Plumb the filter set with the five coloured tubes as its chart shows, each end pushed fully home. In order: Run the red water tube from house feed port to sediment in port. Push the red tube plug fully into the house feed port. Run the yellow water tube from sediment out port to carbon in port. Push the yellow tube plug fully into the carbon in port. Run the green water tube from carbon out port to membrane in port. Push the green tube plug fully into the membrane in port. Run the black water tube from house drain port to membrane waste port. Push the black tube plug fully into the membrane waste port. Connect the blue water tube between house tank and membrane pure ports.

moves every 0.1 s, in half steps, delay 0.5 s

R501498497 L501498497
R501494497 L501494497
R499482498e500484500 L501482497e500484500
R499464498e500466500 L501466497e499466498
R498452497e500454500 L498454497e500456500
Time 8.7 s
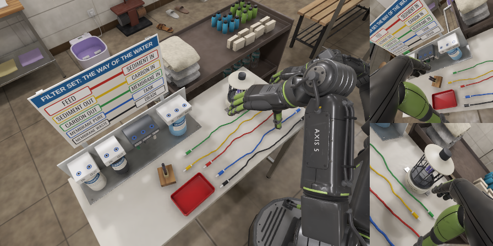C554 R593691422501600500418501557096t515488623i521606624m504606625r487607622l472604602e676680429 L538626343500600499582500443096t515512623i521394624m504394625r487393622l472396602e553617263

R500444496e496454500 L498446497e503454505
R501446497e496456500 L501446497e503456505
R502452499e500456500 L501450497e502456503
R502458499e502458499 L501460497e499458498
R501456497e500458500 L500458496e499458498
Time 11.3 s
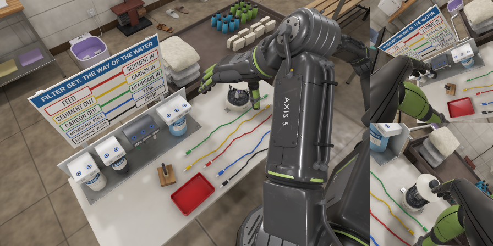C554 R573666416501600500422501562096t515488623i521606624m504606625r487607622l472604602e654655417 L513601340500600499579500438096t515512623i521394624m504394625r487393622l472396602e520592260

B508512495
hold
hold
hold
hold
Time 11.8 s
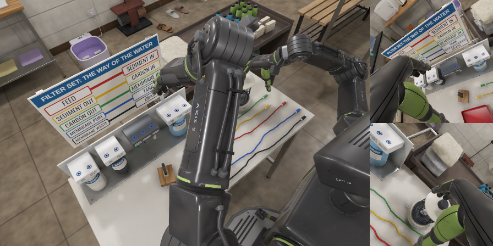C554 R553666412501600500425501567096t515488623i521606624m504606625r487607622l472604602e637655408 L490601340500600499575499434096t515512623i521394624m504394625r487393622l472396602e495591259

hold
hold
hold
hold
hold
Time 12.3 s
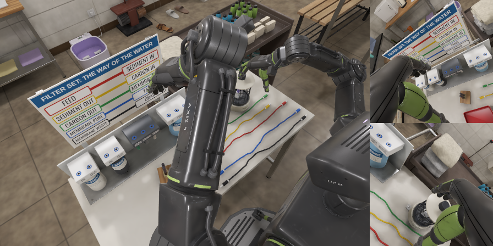C554 R554666412500600499426501567096t515488623i521606624m504606625r487607622l472604602e636655408 L491600340499600499574500433096t515512623i521394624m504394625r487393622l472396602e494591260

hold
Lm500502500
Li498500500m500519499r500511501l500502501
Li496500500m500544485r500542494l502524507
Li495500500m502555462r502563467l506554496
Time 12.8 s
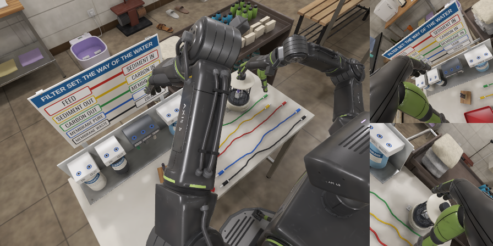C554 R553666412501600499426501567096t515488623i521606624m504606625r487607622l472604602e636655408 L489601340500600499574499433096t515512623i521394624m504394625r487393622l472396602e494591260

Lm502540456r503550448l507561468
Li498500500l505538455
Ll501511465
Lm500501494l500500486
Lm500500495r500500495l501500495
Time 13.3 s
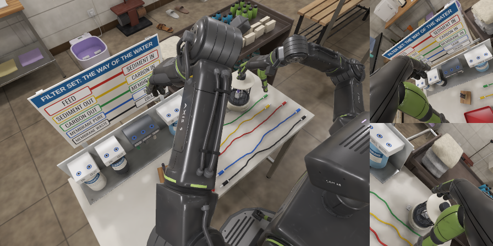C554 R553666412501600499426501567096t515488623i521606624m504606625r487607622l472604602e636655408 L489601340500600499574499433085t515512623i518395624m504428617r487423620l473411608e494592260

Rm500498500 Ll501499497
Ri498500500m500481499r500489501l500498501 Ll500499497
Ri496500500m500456485r500458494l502476507 Ll500499499
Ri495500500m502445462r502437467l506446496
Rm502459456r503450448l507439468
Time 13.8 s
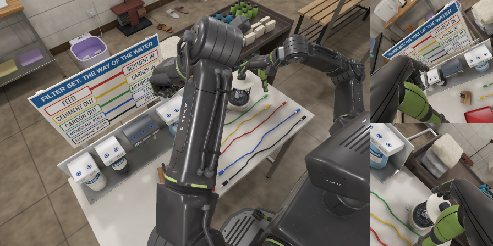C554 R553666412501600499426501567096t515488623i521606624m504606625r487607622l472604602e636655408 L489601340500600499574500433072t515512623i515395624m506457577r490460570l478462563e494592260

Ri498500500m502483469l505462455
Rl501489465
Rm500499494l500500486
Rt500501500i500499500m500500496r500501495l500501494 Lt500499500i500501500
R511502503504502495500t500512501i500489501 L507518503496502505500t500488501i500511501
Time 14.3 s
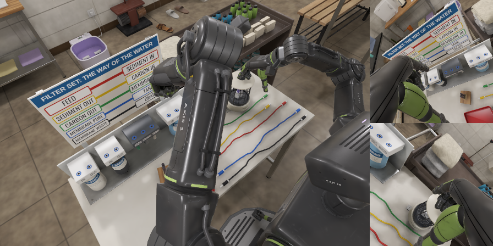C554 R553666412501600499426501567076t515488623i517605624m505552599r488550602l476562605e636655408 L489601340500600499574499433072t515512623i515394624m506457574r490460566l479461560e494592260

R530508510509502492500t500514501i500488501 L517546513488506512500t500488501i500512501
R546520519512502488500t500513499i500485495r500500499 L527578521486506515500t500487499i500515495
R558530523513504487500t500511493i500486487 L532604525488506514500t500489493i500514487e492508514
R564540525513504487500t500513485i500487484 L529620525489506513500t500487486i500514484e490510518
R568548527513504487500t501510484i501490488 L525626522490506511500t501489484i501511488e488512526
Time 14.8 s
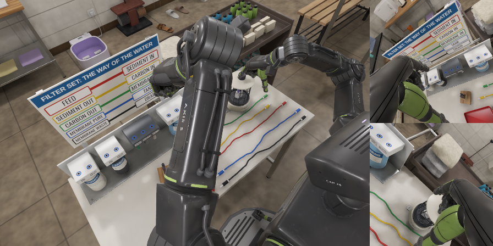C554 R553666412501600500426501567070t515489623i515604624m506543575r490540568l478538561e636655408 L489601340499600499574500433070t515511623i515396624m506457574r490460566l479461560e494592260

R570554530512504488500t501511489i501490495 L524630521490504511500t501489489i501510495e489514537
R567558530512504488500t501511496i501490499 L524632521492504510500t501488495i501509499e496516547
R567560530512502488500t501512499i501489500 L525632522492504510500t501490498i501510500e501518556
R566560528510502489500t501509500i501495500 L524632521492504510500t501490500i501505500e504522565
R564564529511504491500i501496500 L523632519493504509500t501494500i501505500e508526572
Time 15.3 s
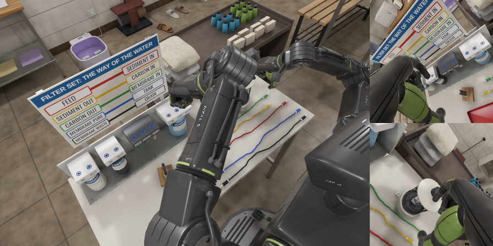C554 R568674419512599511428501569033t516513614i516579610m506544575r490540566l478539560e652656401 L496627347486598487570501429034t516488614i516422610m506457574r490460566l479461560e491594265

R561566528511504491500i500499500 L523632519493504509500t500497500i500501500e512532579
R559568525511502491500t499499498i501492497m500500499r500500499l500501499 L521632520492504510500t500501498i501508497m500500499r500499499l500500499e518540587
R557572524512502488500t500499500i500499500m501500500r500499500 L520634518492506510500t500501500i500501500m500500501r500499500
R551574523512504488500t501504498i501495498m500500499r500500499 L519634516492506510500t500497498i501505498m501500500r500500499e497586593
R545574520510504489500t502512496i502491496m500500497r500500497l501500498 L516634516492504510500t501488496i502509496m500500497r500500497l500500498e477624591
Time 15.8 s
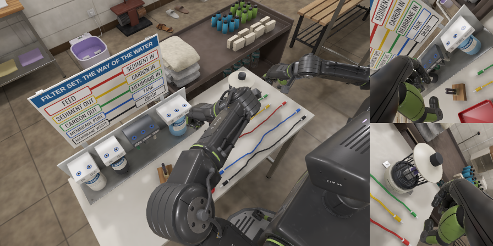C554 R586691428522595520430501572012t517528607i518566608m506544574r490540566l478539560e669654386 L502663352476595480567501426012t517473607i518434608m506457574r490460566l479461560e491599281

R533570515511502491500t500501500i499502501m500500501r500501500l501499501 L514628515492504510500t500499501i499498501m500499500r500500501l500500501e477642579
R522562510511502491500r500500501 L512616512492504510500m500500501r500500501l500500501e488638561
R515552505508502493500m500500502 L510596505493504509500e491624540
R510542501 L505572501m500500501e493606523
R503526498 L502544499499502503500t500501500e495570510
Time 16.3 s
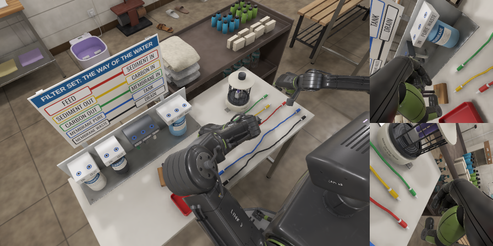C554 R602710436532590528432501574006t518531606i519560606m506543573r490540565l478540559e674650379 L507699357467590473564501423006t517469605i519440606m506457574r490460565l479461559e492620305

R501510497 L501518497
L501502497500500500500
L501498497
hold
hold
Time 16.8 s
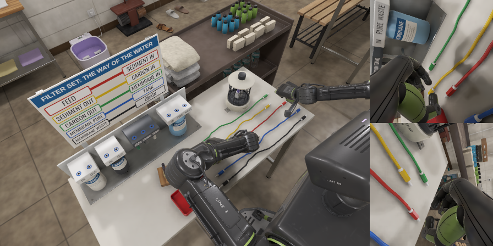C554 R607725438537587533433500575008t517531606i518563608m506543574r490540566l479539560e672651382 L510725360460586469562500421008t517469607i518437608m506457574r490460566l479461560e488649314

hold
R498494497 L498496497
hold
hold
R501496497
hold
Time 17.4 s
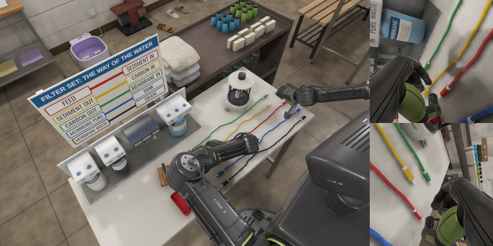C554 R607726438537587533433500575008t517531606i518563608m506543574r490540566l479539560e672651382 L510726360460586469561500421008t517470607i518437608m506456574r490460566l479461560e488650314

R498502497 L501502497
R494518494502504499500 L505518501e503528505
R491534493502508499500 L508534505e504554507
R491538496500508500500 L507540503500498500500
R493536497500506500500 L503536501e502556499
R498526497 L502528499e497554495
R500518496 L498522497e501538497
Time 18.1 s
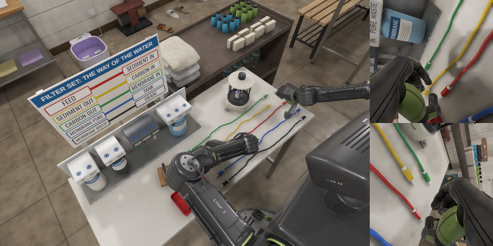C554 R607726438537587533434500575008t517531606i518563608m506543574r490540566l479539560e671652383 L510727360460586469561500421008t517470607i518436608m506456574r490460566l479461560e488652314

R498508497 L499510498e503516501
R501500497
hold
L501502497
hold
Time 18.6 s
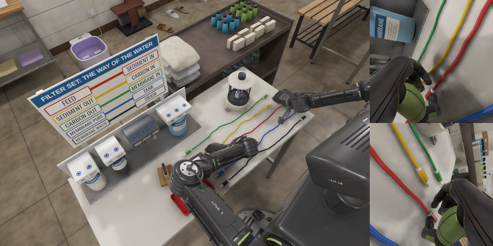C554 R606736437539586531438500578008t517531606i518563608m506543574r490540566l479539560e667655388 L511736361460586468562500422008t517470607i518437608m506456574r490460566l479461560e488665314

hold
Li500499501
R500500500
Ri500500499
hold
Lt501500501
hold
R499500498i500500501
R499502498
Rt500500501
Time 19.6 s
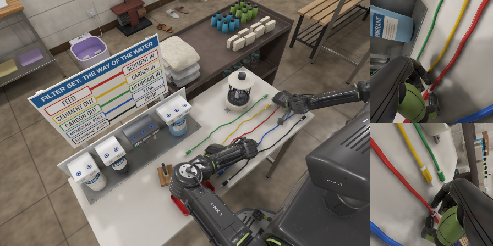C554 R606737437539586532438500578008t517531606i518563607m506543574r490540566l479539560e667655388 L511736361460586469562500422007t517469606i518437608m506456574r490460566l479461560e488665314

R501504497
hold
Ri500501501 Li499499501
R501504497499502498500t501500501i500500501 Lt501500500i499500501
Rt500504501i500496501 Lt501495500i501505500
R502502499t500504500 L498504497e498514497
Ri501495500 Lt500496500i501505500e497520495
Rt501502500i501495500 Li500505500e497520495
Li500504501
R501502497t500497500i500496501 Lt500504500i500504501e501518497
Ri500496501 Li500504501e499522494
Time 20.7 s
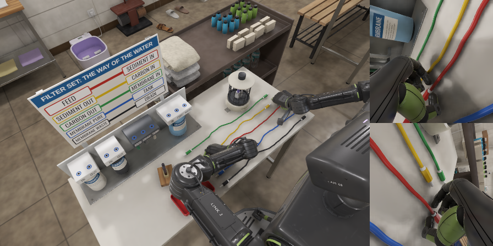C554 R606737437540586531438500579005t517533607i518562608m506543574r490540566l479539560e667655388 L511736361460586469562500422004t518467606i518439608m506456574r490460566l479461560e488666314

Ri500496501 Li500504500
Ri500496500 Li500504500e500518496
Ri500496500 Li500504500e499522494
Ri500496500 Le499522494
Li500503500
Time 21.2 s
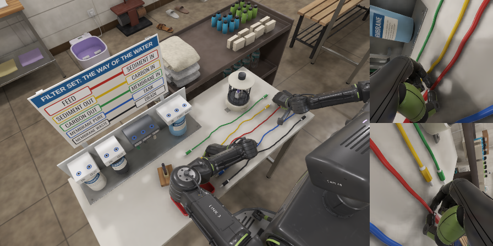C554 R606737437540586531438500579000t517534606i519555607m506543574r490540566l479539560e667655388 L511736361460586469562501422000t517466606i519445607m506456574r490460566l479461560e487671312

Ri500496499 Li500503500e500514496
Rt501506498i501496498m500500499l500501499 Li500501500
Rt502516493i503488492m500500497r500500497l500500498 Lt501490496i502507496m500500498r500500499l500500499
Rt503523486i505481485m500500497l500500497 Lt502481490i503515489m500500497r500500497l501500497
Rt503524484i505480483m500500497r500500497l501500497 Lt503476486i505519485m500500497
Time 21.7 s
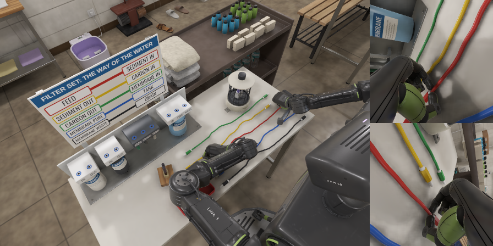C554 R606737437540586531438500579000t517532606i519551607m506543574r490540566l479539560e667656388 L511736361460586469562500422000t517468606i519449607m506457574r490460566l479461560e486675311

Ri505479483m500500497r500500497 Li505520484m500500497r500500497l501499497
Rm500500497r500500497l501501498 Lt503477485m500500497r500500497l501500498
Rt503524484m500500497r500500497l500500498 Lt503477485i505521483m500500497l500500498
Ri505478482m500500497r500500497l500500498 L498504497t503476484m500500497r500500497l500500498
R498490497m500500497l500500498 L497492495m500500497l500500498e499504498
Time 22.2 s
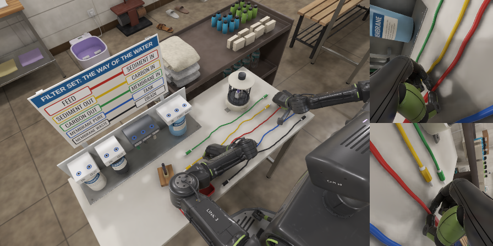C554 R606737437540586531438500579000t518535606i519550607m507543571r490540563l479539557e667655388 L511736361460586469562500422000t518465606i520450606m506456572r490460564l479461558e486676310

R493472492m500500497r499501498l500501498 L497476495m500500497r500499497l500499498e497508495
R476448484497500507500t503523485i505479483m500500497r499501498l500501498 L491452493t503477485i505521483m500500497l500499498e489492493
R457434472490500515500t503519488i504482486r500501498l500501498 L482434490502500499500t502481488i504518486m500500497r499499497l500499498e480456493
R435430458484502524500t502515492i503486490m500501498r500501498l500501498 L468420482510496497500t502485492i503514490m500500497l500499498e465422484
R419432446483504529500t502513493i503488492 L453408477517490494500m500499498r499499498e454392470
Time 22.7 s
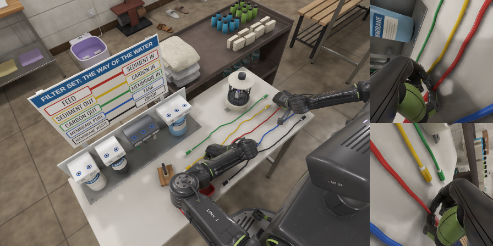C554 R606737437540586531438500579000t517536606i519551607m507543567r491540559l479539554e667655388 L511736361460586469562500421000t518465606i519450607m507456567r491460560l479460554e486676310

R406440440483502529500m500501499r500501499l500501499 L436404471524486493500r500498499l500499499e446380446
R399446437483502526500r499502500l500501500 L423404465527484491500t502482490i504516488m500499500e444394422
R397452434484502524500 L413410459526484489500t502483491i503515489e446410402
R394456433483502522500 L407418458526484489500t502486492i503513491e450434390
R394460433485504521500 L403424458524484490500
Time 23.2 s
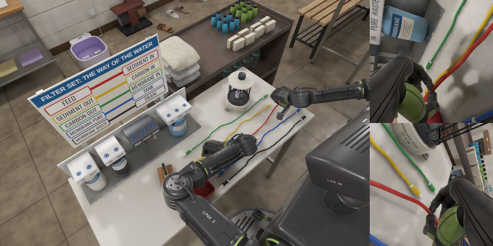C554 R595723430528593523439499579000t517535607i519550608m507544563r490541556l478541551e668655387 L506721358462588472563503423000t518465607i519450608m507456563r490459556l478459551e478662305

R394462433487504522500 L398428459525486492500
R394466433487502522500t502515492i503486490 L393434457527486491500
R393468434486502520500t502518490i504485488e390512545 L391440458527484491500
R392470432486502520500t502520488i504483486 L389446459527484491500
R392470432488502519500t503522486i505481484 L387450460527484491500
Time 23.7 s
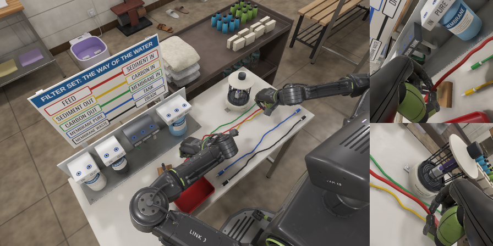C554 R567710413507599508442497581000t517535607i519550608m507545562r489543556l478542551e652661400 L484698350473596490575514435000t517465608i519450608m507455562r490457555l478458550e464641278

R393472434488502519500t503524484i505479482 L386454461529484490500
R393474434488502519500t504526482i506478480 L384458462532484490500
R391474435489502521500e383510496 L382464466533482489500t502484491i504515489l500500501
R391474435489502521500e388504488 L379468470535480488500t502481489i504517487
R392478437487502522500t504525482e394506480 L382476475537478487500t503479487i505518485
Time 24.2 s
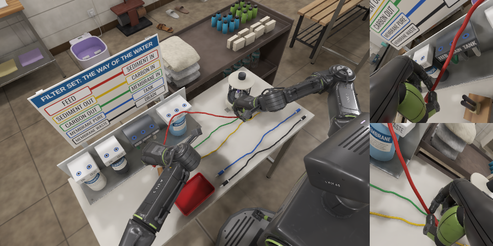C554 R537702394488599496444497583000t517535607i519550608m507545562r489543556l478542551e622665411 L455682340482598511584521450000t517465607i519450608m507455562r490457555l478458550e459644247

R394480436486502520500 L390486480537478487500t503477485i505520483
R392478437487502522500 L401488487539478488500t504475482i506521480
R390482438487502522500 L412496493539476488500t504474481i506522479
R391482439486502523500e413510452 L426502498539476488500
R392482441487502524500e421510450 L439508504539478488500i506522480
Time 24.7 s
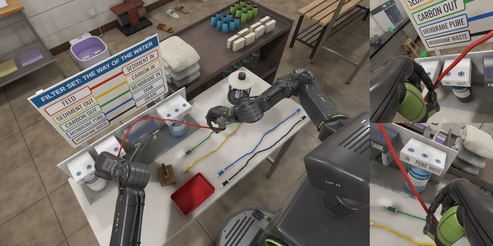C554 R507695376471595485447497584000t517535607i519550608m507545562r489543556l478542551e590667409 L423673333489592537593522472000t517465607i519450608m507455562r490457555l478458551e460649231

R392484444486502527500e428516446 L450512507539478488500
R390486445483502529500e432520441 L461514509538478486500
R391488451481504530500e441522440 L468516510537480487500t503476483i505521481
R398492459480504533500e448526440 L475524513530482491500t503480487i504518485m500499499l500500499
R414494473480504533500 L482526513520488495500t502484490i503514489r499499499
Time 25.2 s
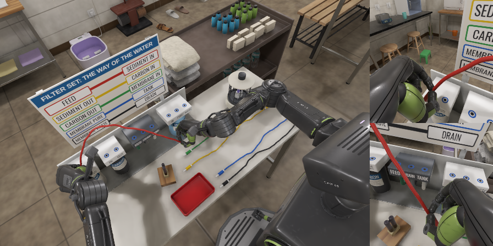C554 R476690359454585474449498586000t517536607i519550608m507545562r489543556l478542551e565670397 L398671331489575565599515499000t517465607i519450608m507455562r490457556l478458551e460655231

R431500490482504532500 L490528511t502486492i503513491
R456500501487504524500 L496518505m500500501
L502506503
R502498503t503523484i505479482 Lm500501501r500500501
Rt503519488i504482486m500501499r500501499l500500499 Ll501500501
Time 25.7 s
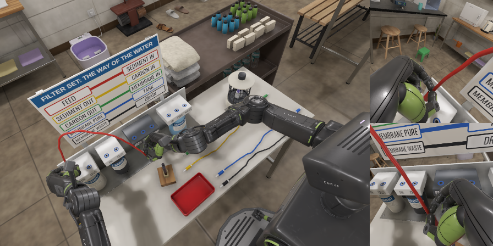C554 R445687344433565463452500587000t517536607i519550608m507545562r489543556l478542551e550676382 L388676334483553583598501519000t517465608i519450608m507454562r490457555l478458551e459661234

Rt502515491i503486490r500501498 L504498500
Rt502513492i503487491
Rm500500501r500499500
R505498504r500500501l501500501
Rr500500501
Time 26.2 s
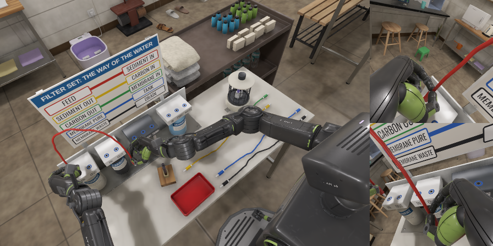C554 R437686343425552460453500588000t517535607i519550608m507545562r489543556l478542551e549680379 L386679335482552584598500520000t517465608i519450609m507455562r489456555l477458550e459662235

hold
hold
hold
hold
L509498504
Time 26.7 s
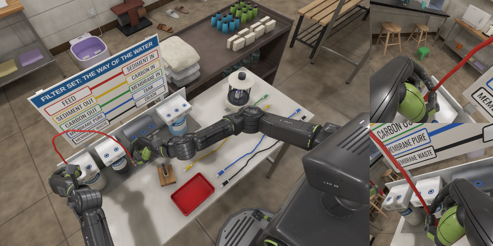C554 R437687344425552460453500588000t517535607i519550608m507546562r490543555l478542550e549680379 L386680335482552584598500520000t517465608i519450609m507455562r489456556l478458551e459662235

L515502505
L512506504
L507506500
L504506500e498494504
L503508501e499498503
L503508501
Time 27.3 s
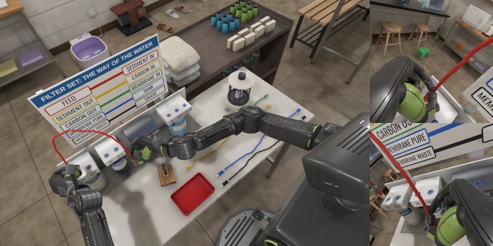C554 R437687344425552460453500588000t517535607i519550608m507546562r490543556l478542551e549680379 L387680336482552584598501520000t517465608i519450609m507455562r489456556l478458551e459663235

L504508500
L503502501
hold
hold
hold
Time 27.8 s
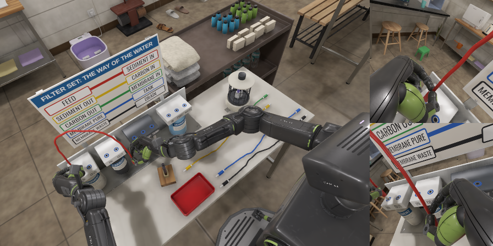C554 R437687344425552460453500588000t517535607i519550608m507546562r490543556l478542551e549680379 L388683336482552584598500520000t517465608i519450609m507455562r489456556l478458551e459663235

hold
hold
L507496500
hold
L505496501
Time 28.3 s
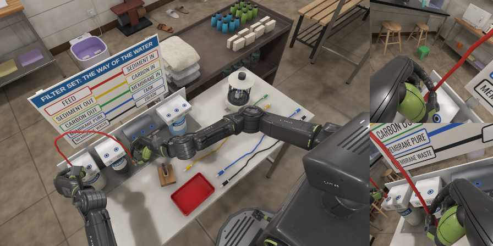C554 R437687344425552460453500588000t517535607i519550608m507546562r490543556l478542551e549680379 L388684336482552584598500520000t517465608i519450609m507455562r489456556l478458551e459663235

hold
hold
hold
hold
hold
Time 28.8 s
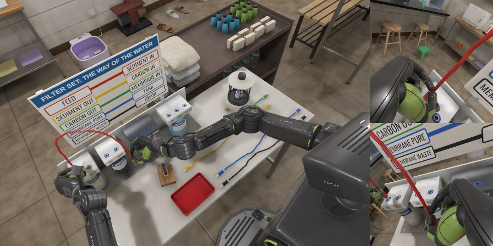C554 R437687344425552460453500588000t517535607i519550608m507546562r490543556l478542551e549680379 L388684336482552584598500520000t517465608i519450609m507455562r489456556l478458551e459663234

hold
hold
hold
hold
hold
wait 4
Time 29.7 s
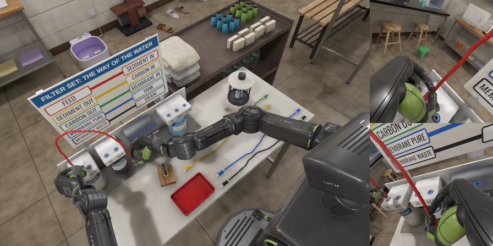C554 R437687344425552460453500588000t517535607i519550608m507546562r490543556l478542551e549680379 L388684336482552584598500520000t517465608i519450609m507455562r489456556l478458551e459663234

hold
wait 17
L504498500
L502504499
L500512496
L501524497
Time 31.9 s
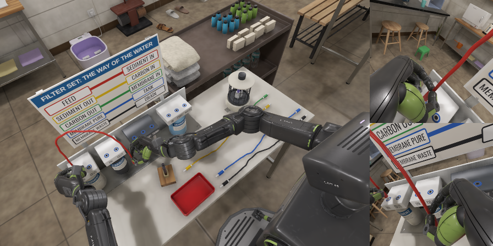C554 R437687344425552460453500588000t517535607i519550608m507546562r490543556l478542551e549680379 L388684336482552584598500520000t517465608i519450609m507455562r489456556l478458551e459663234

L501534497t502483490i503515488
L500540500t502481489i504516487
L500548500t502479487i504518485
L499556498t503477486i505520484
L500562500t503475484i505521482
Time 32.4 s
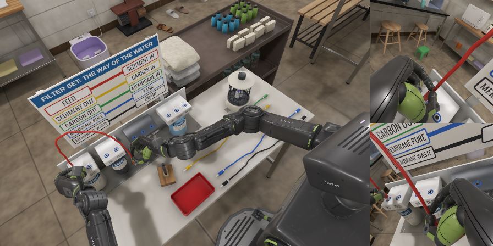C554 R437686344425552460453500588000t517535607i519550608m507546562r490543556l478542551e549680379 L388685336482551584598501520000t517465607i519450608m507455562r489456556l478458551e459664234

Lt503474483i505522481
L500548500
L500534500
L500516500
L501500502
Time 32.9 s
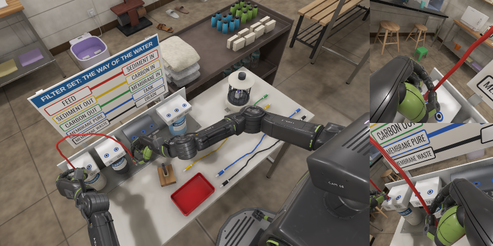C554 R438686344425552460453500588000t517535607i519550608m507546562r490543556l478542551e549680379 L388687336482549585598501520000t518465606i520450607m507455562r489456556l478458551e459666235

L503486501e498488501
L505484501t504474482e499484498
Lt503476483i505521481e498490501
Lt504475482
Lt504474481i506523479
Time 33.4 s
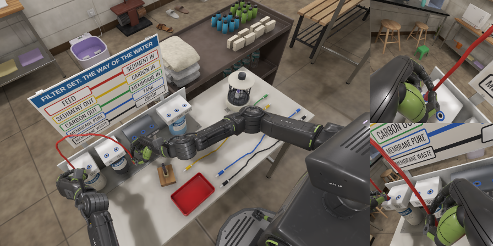C554 R437687344425552460453500588000t517535607i519550608m507546562r490543556l478542551e549680379 L388687336483551584598500520000t518465607i520450608m507455562r489456556l478458551e459665235

L504490500
hold
Li506522480
L504494500t503481486i504515486m500500502r500501501l500501501
L504498500t502494494i501500495m500501507r500502506l501502505
